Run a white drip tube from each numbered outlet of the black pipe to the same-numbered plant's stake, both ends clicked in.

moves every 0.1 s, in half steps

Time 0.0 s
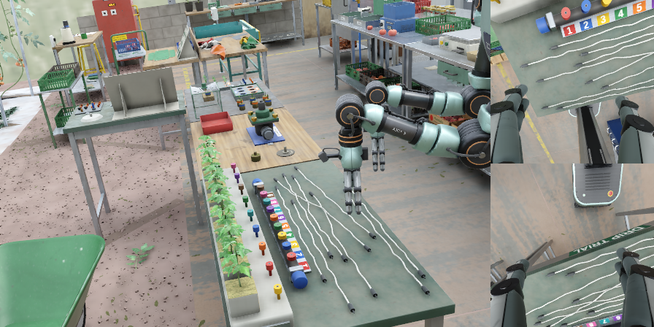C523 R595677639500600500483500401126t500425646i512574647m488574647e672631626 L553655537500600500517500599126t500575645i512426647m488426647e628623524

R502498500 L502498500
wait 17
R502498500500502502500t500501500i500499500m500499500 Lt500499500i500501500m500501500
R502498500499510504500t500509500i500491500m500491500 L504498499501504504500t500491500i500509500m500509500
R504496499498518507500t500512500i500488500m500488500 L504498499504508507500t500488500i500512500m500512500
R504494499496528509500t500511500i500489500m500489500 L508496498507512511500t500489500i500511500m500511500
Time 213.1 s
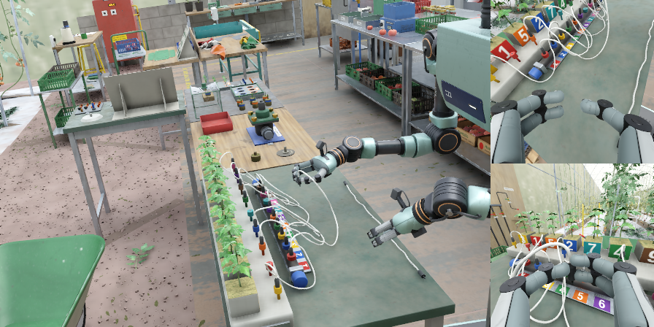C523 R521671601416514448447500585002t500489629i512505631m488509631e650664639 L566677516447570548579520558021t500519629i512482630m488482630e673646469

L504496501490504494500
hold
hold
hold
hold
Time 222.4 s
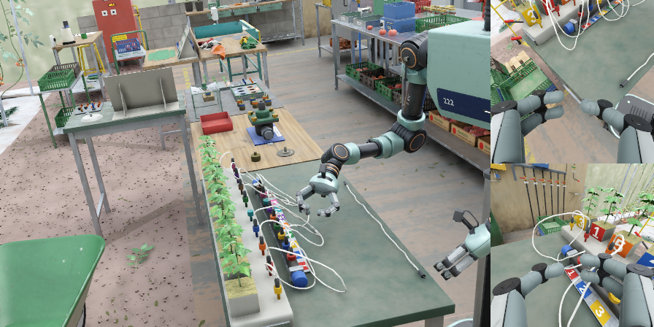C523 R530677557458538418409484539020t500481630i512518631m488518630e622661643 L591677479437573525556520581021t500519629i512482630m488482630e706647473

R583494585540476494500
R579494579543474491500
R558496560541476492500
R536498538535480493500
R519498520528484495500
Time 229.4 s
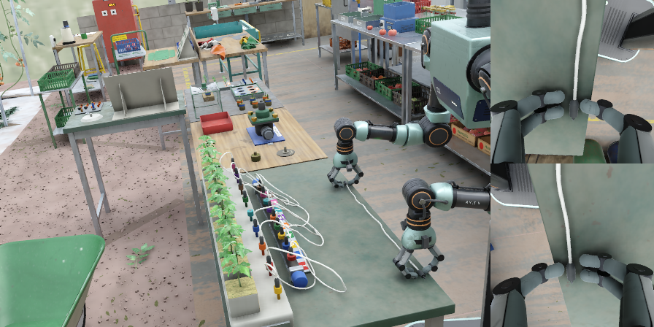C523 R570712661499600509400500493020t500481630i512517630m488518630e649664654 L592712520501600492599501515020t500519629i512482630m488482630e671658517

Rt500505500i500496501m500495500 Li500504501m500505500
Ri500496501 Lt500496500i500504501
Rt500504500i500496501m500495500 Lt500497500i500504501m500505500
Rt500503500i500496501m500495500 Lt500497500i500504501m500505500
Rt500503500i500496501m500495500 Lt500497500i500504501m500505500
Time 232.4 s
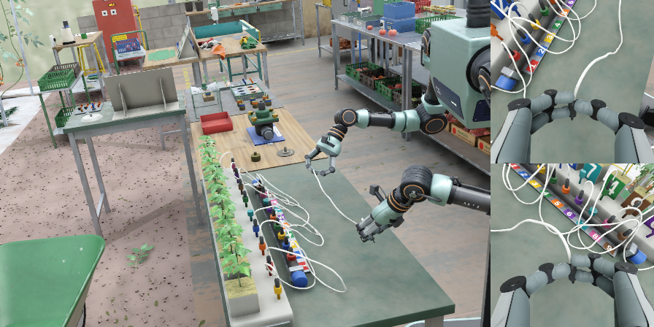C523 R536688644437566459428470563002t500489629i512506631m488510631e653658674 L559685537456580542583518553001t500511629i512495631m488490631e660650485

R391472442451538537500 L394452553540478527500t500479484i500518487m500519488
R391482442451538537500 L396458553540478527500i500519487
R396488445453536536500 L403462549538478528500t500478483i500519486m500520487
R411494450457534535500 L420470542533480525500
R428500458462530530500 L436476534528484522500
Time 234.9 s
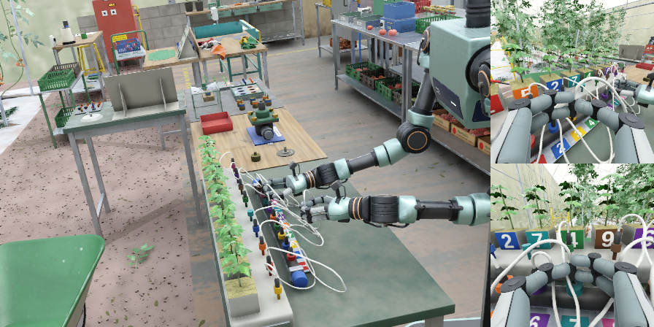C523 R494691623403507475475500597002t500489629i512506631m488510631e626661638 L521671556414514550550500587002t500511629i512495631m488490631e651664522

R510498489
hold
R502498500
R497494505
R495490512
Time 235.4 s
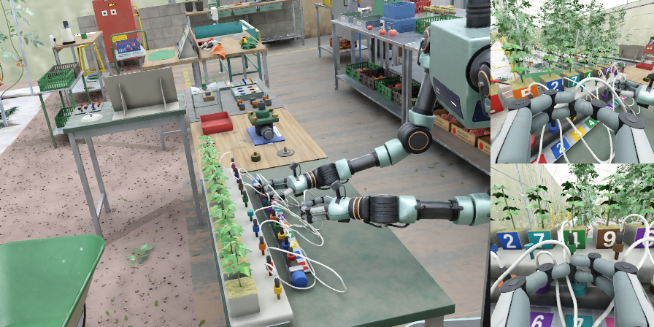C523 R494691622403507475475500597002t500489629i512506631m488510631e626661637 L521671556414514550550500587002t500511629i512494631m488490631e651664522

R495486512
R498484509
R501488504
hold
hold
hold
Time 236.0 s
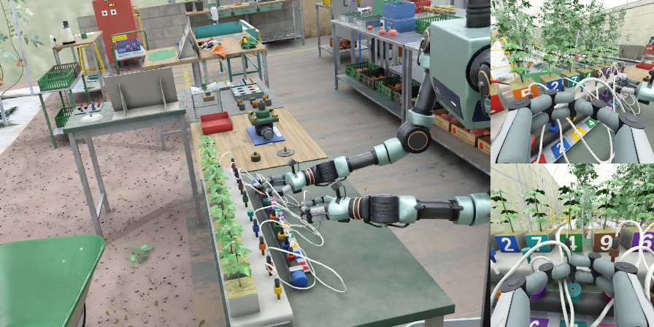C523 R494689624403507475475500597002t500489629i512506631m488510631e626661638 L521671556414514550550500587002t500511629i512494631m488490631e651664522

R502502500500502500500
R504506499500502498500
R504508499
R502510500
R502510501
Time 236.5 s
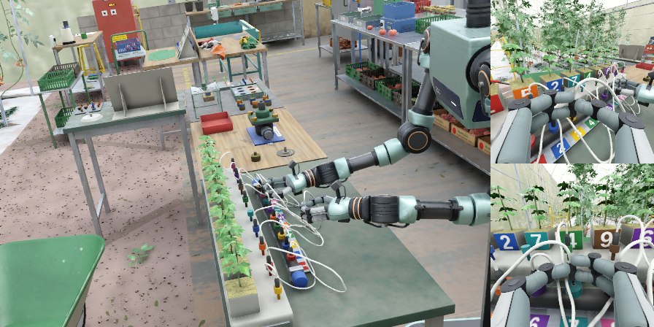C523 R494691624403508476476500597002t500489629i512506631m488510631e626661638 L521671556414514550550500587002t500511629i512494631m488490631e651664522

R502512501502500500500
R504516501
R507522502501500498500t500518487i500484489m500484490
R505520503t500520486i500482488m500482489
Rt500522483i500480486m500481487
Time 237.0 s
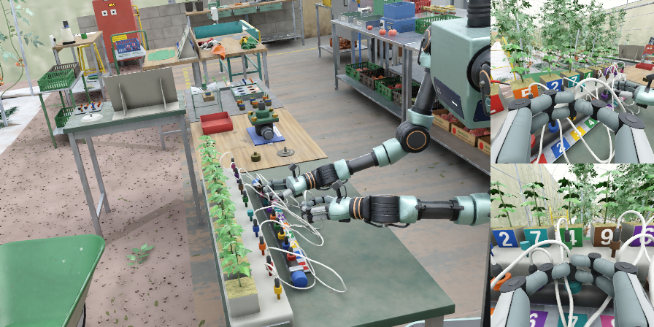C523 R494693624403508476475499597002t500489629i512506631m488510631e624660638 L522671556414514550550500587002t500511629i512494631m488490631e651664522

R505516503t500522482i500479485m500480486
hold
R505518503
R507524504501500496500
R509532504
R510540506502502493500
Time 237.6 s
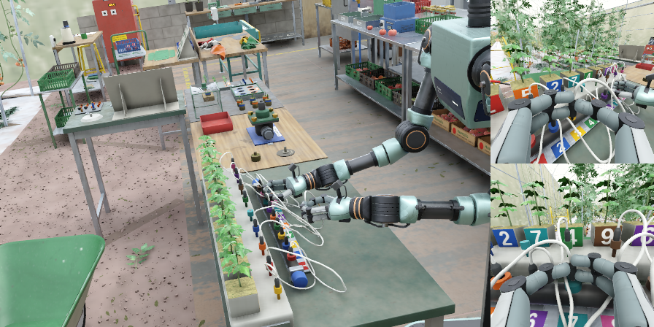C523 R494693624403508475475499597002t500489629i512506631m488510631e624660639 L522671556414513550550500587002t500511629i512494631m488490631e651664522

R512546505
R510538506502500493500
R510536506502500493500
R507524502501502496500
R504510501498502499500
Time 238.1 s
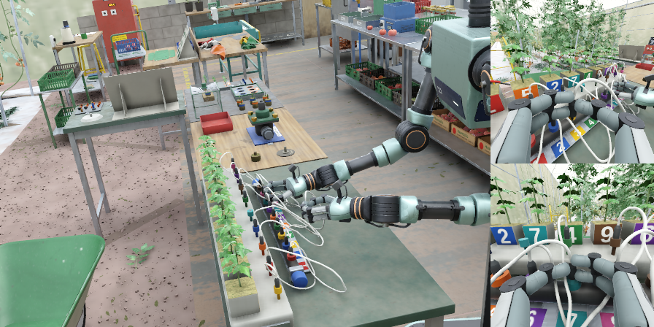C523 R494694624403509476476499597002t500489629i512506631m488510631e624660639 L522671556414513550550500587002t500511629i512494631m488490631e651664522

R502502500496500501500
R502494500
R502494500499500502500
hold
R502494500t500521484i500481487m500481488
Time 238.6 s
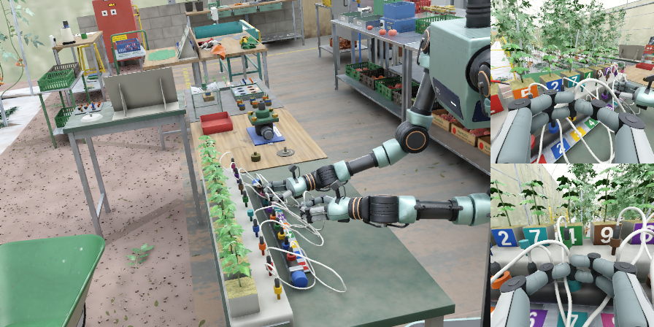C523 R494694624403508476476500597002t500489629i512506631m488510631e625660638 L521671556414514550550500587002t500511629i512494631m488490631e651664522

R502494500500500500500t500522482i500480485m500480486
hold
hold
Ri500480486
R501496498t500516488i500487490m500486490
Rt500503497i500501497m500498497
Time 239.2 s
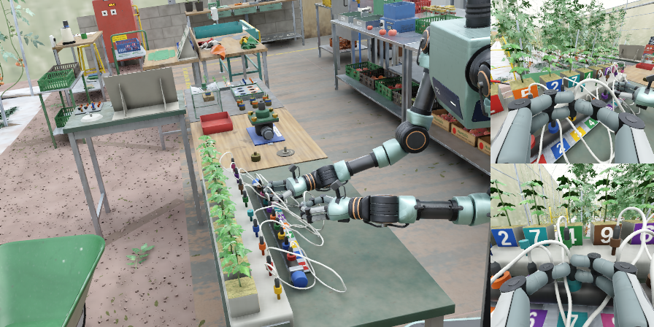C523 R494694624403508476476500597002t500489629i512506631m488510631e625660638 L521671556414514550550500587002t500511629i512494631m488490631e651664522

Rt500493501i500511499m500507499
Rt500491501i500512499m500508499
R504496501t500491502i500512500m500507500 L502498500
R520492505t500495500i500505500
R538482511t500499500m500501501
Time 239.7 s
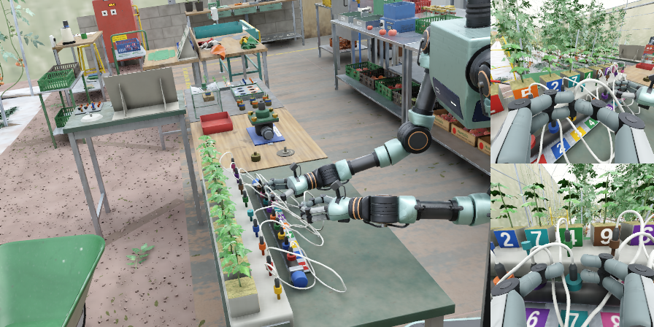C523 R496692624403508476476500597022t500480630i512519630m488519630e626661638 L521671556414514550550500587002t500511629i512494631m488490631e651664522

R562474518i500499500
R576468523502498500500m500499500
R566472519505494497500
R549480515507492494500
R545484514510488491500
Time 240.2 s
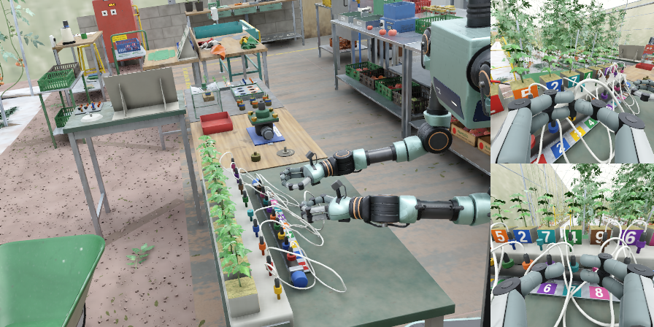C523 R512686628405512472471497596020t500481630i512518630m488518631e644664641 L521671556414514550550500587002t500511629i512494631m488490631e651664522

R554484518514486488500
R576478525520480483500
R598474531526474479500
R612472536529470476500
R616472537532466471500
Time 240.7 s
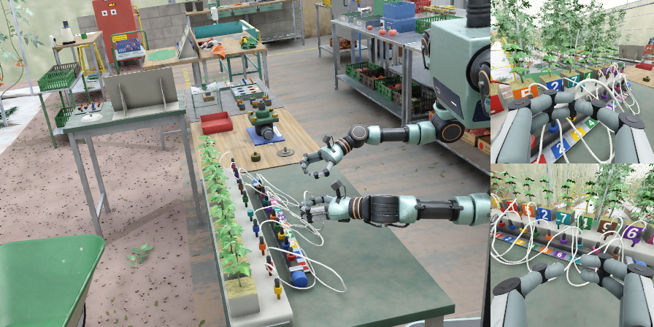C523 R532682634415533459453486587020t500481630i512518630m488518631e661662658 L521671556414514550550500587002t500511629i512494631m488490631e651664522

R616474537537462468500
R605478534537460468500
R576482525534462471500
R549488515531468474500
R524492506522476480500
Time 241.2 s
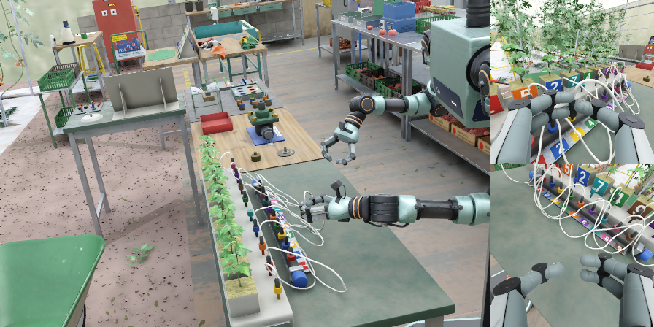C523 R557677642446569452421479558020t500481630i512518630m488518631e665648690 L521671556414514550550500587002t500511629i512494631m488490631e651664522

R510496500513484486500
R503496497507492494500
hold
hold
hold
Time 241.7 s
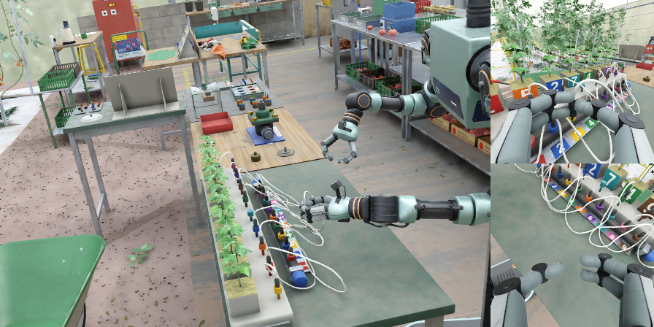C523 R558677642452574453418480553020t500481630i512518630m488518631e661649690 L521671556414514550550500587002t500511629i512494631m488490631e651664522

B500499499
B501490493
B503476484
B505465476
B505464475
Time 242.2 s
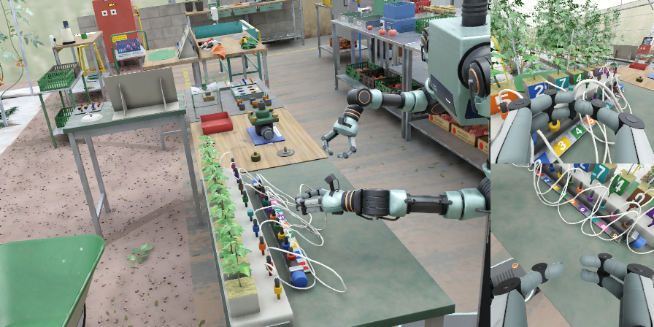C523 R560677657449574456421480557020t500481630i512518630m488518631e665649698 L519671573417514554555500584002t500511629i512494631m488490631e647664531

B503475483
hold
L505500480502500500500
L504500474
hold
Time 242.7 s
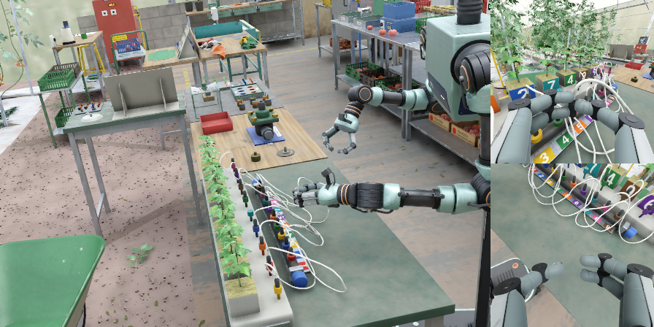C523 R561676662448574457422480559020t500481630i512518630m488518631e668650704 L519671579418514556556499583002t500511629i512494631m488490631e646664537

hold
hold
hold
hold
hold
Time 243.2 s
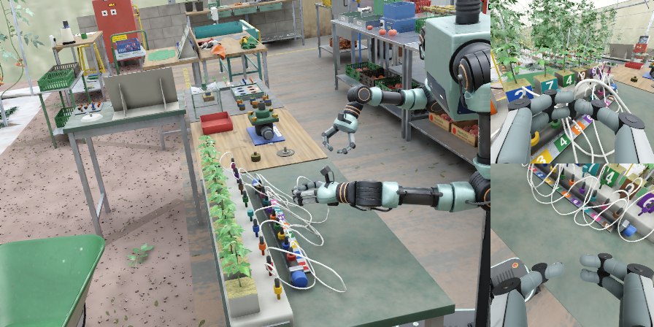C523 R561677664448573456422480559020t500481630i512518630m488518631e668649705 L519671581418514555556500583002t500511629i512494631m488490631e646664538

hold
hold
hold
L473496509501500504500
L440494515501500506500
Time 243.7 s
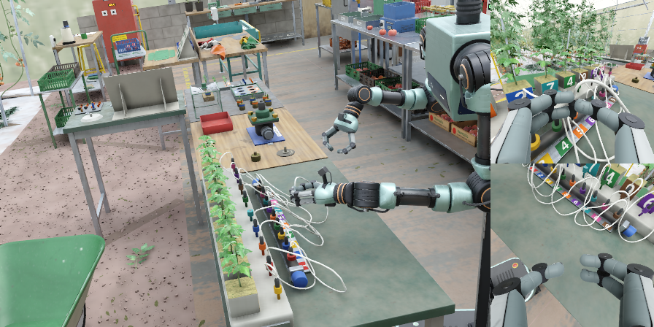C523 R561677664448574456422480559020t500481630i512518630m488518631e668649704 L515670582418512556556500583002t500511629i512494631m488490631e644664539

L407496523504500507500
L388502530503500505500t500482487i500516489m500516490
L383510533501500506500
L395520532501498506500t500480486i500518488m500518489
L419530524501498504500t500479484i500519486m500519488
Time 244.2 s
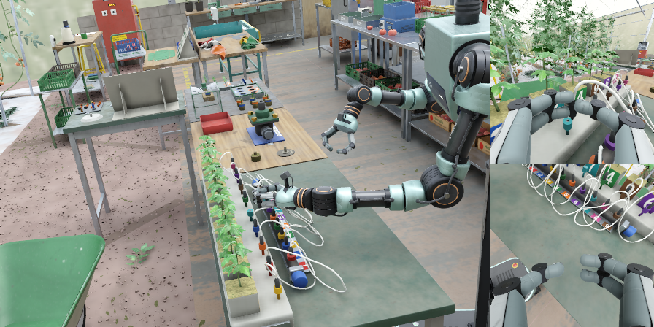C523 R561677664448574456422480559020t500481630i512518630m488518631e668649704 L486673590417506556556501583001t500511629i512495631m488490631e616661547

L447534517t500478482i500520485m500520486
L471530509
L485524506t500479484i500519487m500519488
L496514501t500482487i500516489m500517490
L500504500t500483488i500515490m500515491
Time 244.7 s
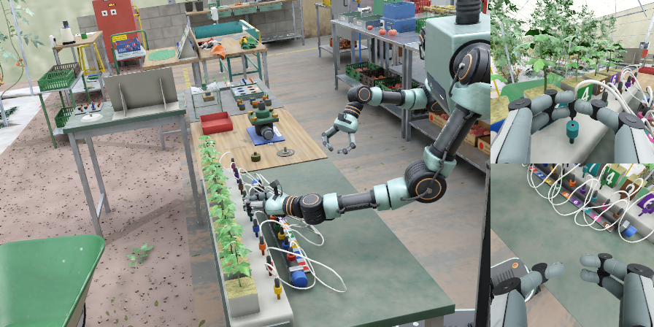C523 R561677664448574456422480559020t500481630i512518630m488518631e668649705 L480680593417506555556502583001t500511629i512495631m488490631e605657549

hold
hold
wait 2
L502504501498500500500
L500508502496502501500
L500510502
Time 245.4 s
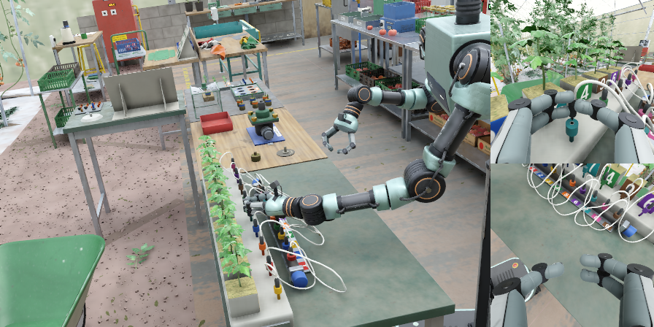C523 R561677664448574456422480559020t500481630i512518630m488518631e668649705 L480681593417507556556503583002t500511629i512495631m488490631e605657549

L502510500
L502510500
L503512497498500500500
L503518497t500482487i500516489m500516490
L503522495498498499500t500480485i500518487m500518488
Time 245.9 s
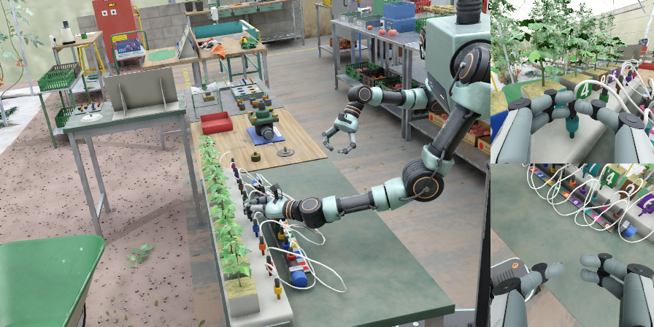C523 R561677664448573456422480559020t500481630i512518630m488518631e668649704 L480684593418507556556504582002t500511629i512495631m488490631e603656549

L505522495t500478483i500519486m500520487
Lt500477482i500520485m500520486
L503518495500500498500
hold
L505518495
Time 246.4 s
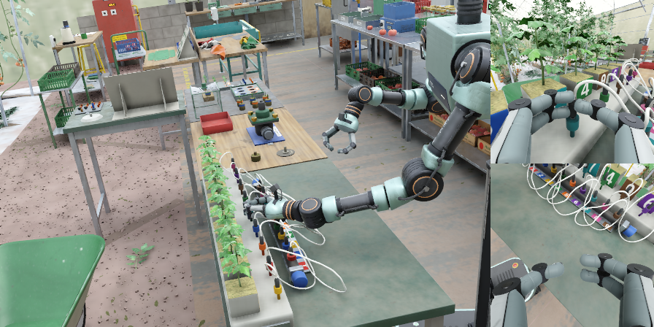C523 R561677664448573456422480559020t500481630i512518630m488518631e668649704 L480684593418508556556504582001t500511629i512495631m488491631e603656549

hold
L507524494
L507532494497500497500
L508540492
L510544491497498495500
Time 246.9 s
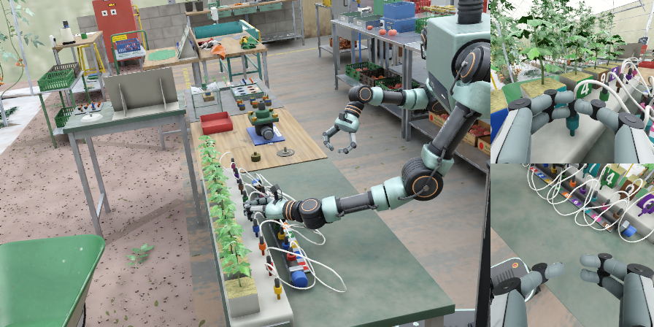C523 R562677664448573456422480559020t500481630i512518630m488518631e668649704 L480685593418509556557505582001t500511629i512495631m488491631e602655549

L508544492
hold
L505524495500498500500
L503510497502498501500
L502500500504498501500
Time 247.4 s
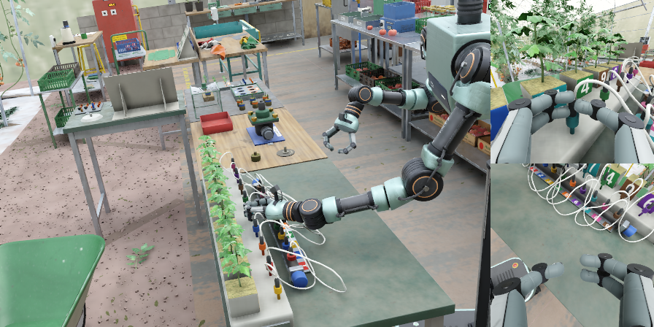C523 R561677664448573456422480559020t500481630i512518630m488518631e668649704 L480685593418509556556504582001t500511629i512495631m488491631e602656549

L502494500503500503500
L502492500503500503500
hold
hold
hold
L502494501
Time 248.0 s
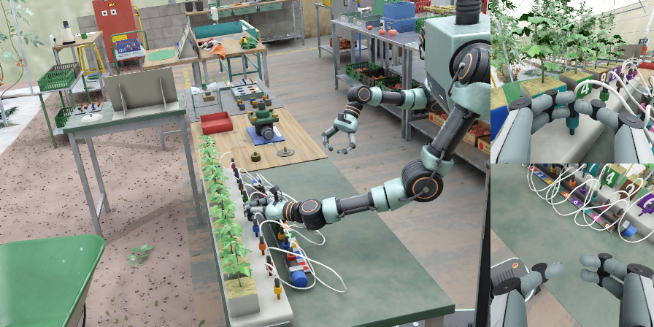C523 R561677664448574456422480559020t500481630i512518630m488518631e668649705 L480685593418508556557503582001t500511629i512496631m488491631e603656549

L502496501t500481486i500515489m500517489
Lt500493494i500502495m500506495
Lt500505499i500490499m500495499
Lt500508500i500487499m500492499
L506494499t500509502i500487500m500491500
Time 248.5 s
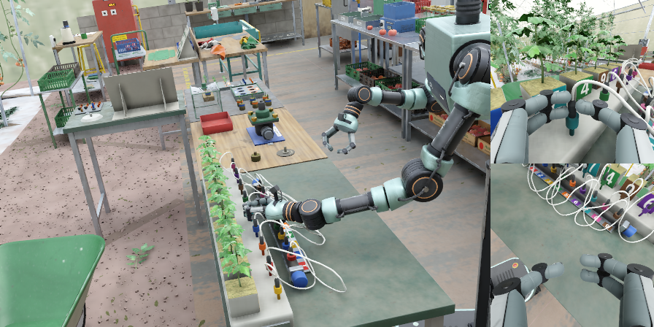C523 R561677664448574456422480559020t500481630i512518630m488518631e668649705 L480685593418507556557503582010t500514628i512488630m488487630e603656549

L522488488t500508502i500492501m500492501
L541480475t500505501i500497501
L567474461498500500500t500501500i500501500m500499500
L586472454496502499500t500498499m500502500
L593476450488508495500
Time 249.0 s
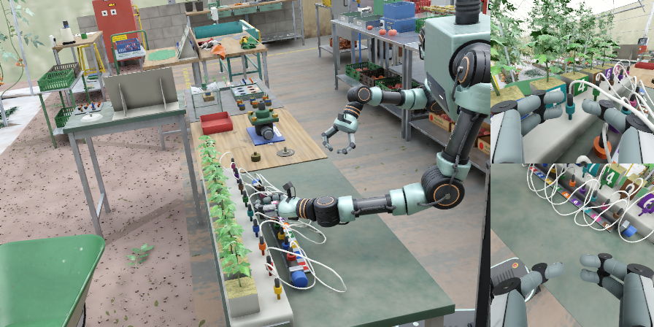C523 R561677664448574456422480559020t500481630i512518630m488518631e668649705 L492680586418509556557505582023t500521630i512482631m488480631e618662544

L593480452479514489500t500498500
L603484448472518486500m500501500
L612486446469520485500
L618488444469522483500
L618490444469522481500
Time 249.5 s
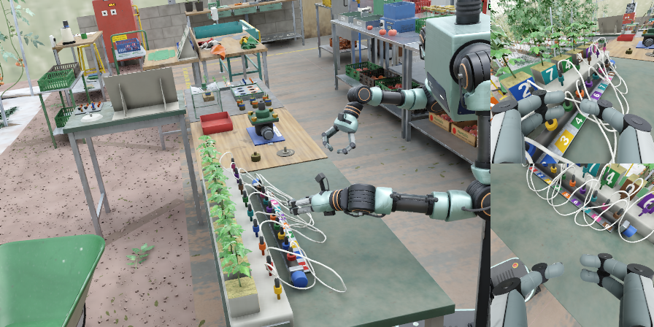C523 R561677664448574456422480559020t500481630i512518630m488518631e668649704 L520677573430534563570516570020t500519630i512482630m488482630e640662522

L620494446464524480500
L613496449462526479500
L593496459460528479500
L567496471462526480500
L535498485471518484500
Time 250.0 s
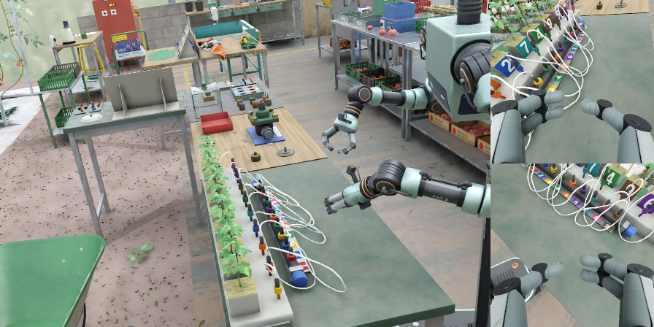C523 R561677664448574456422480559020t500481630i512518630m488518631e668649704 L547677560453566559586521545020t500519630i512482630m488482630e646647493

L515498494481512490500
L504498499492506494500
hold
hold
hold
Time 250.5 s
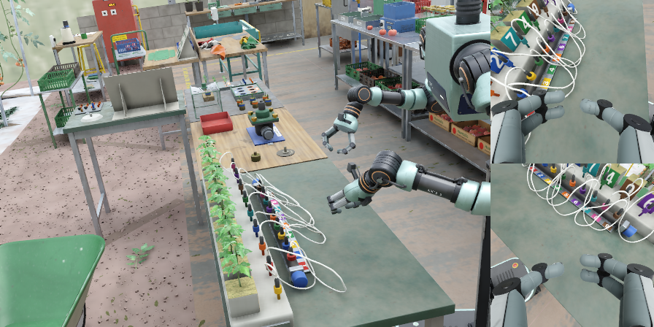C523 R561677664448574456422480559020t500481630i512518630m488518631e668649704 L549677560460573555590520539020t500519630i512482630m488482630e643647493

hold
hold
hold
hold
hold
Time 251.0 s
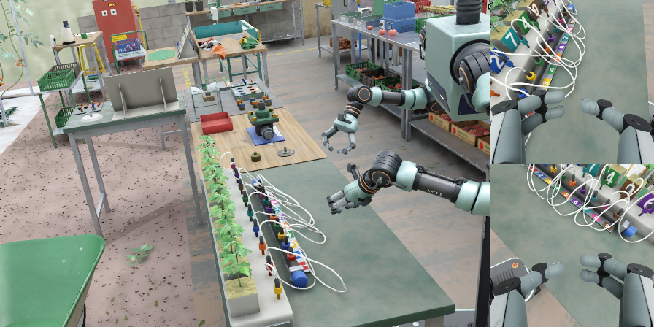C523 R561677664448574456422480559020t500481630i512518630m488518631e668649704 L549677560460573555590520539020t500519630i512482630m488482630e643647493

hold
hold
hold
hold
hold
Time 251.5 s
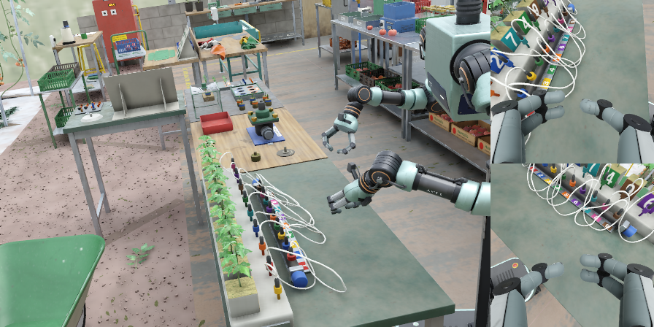C523 R561677664448574456422480559020t500481630i512518630m488518631e668649704 L549677560460573555590520539020t500519630i512482630m488482630e643647493

done
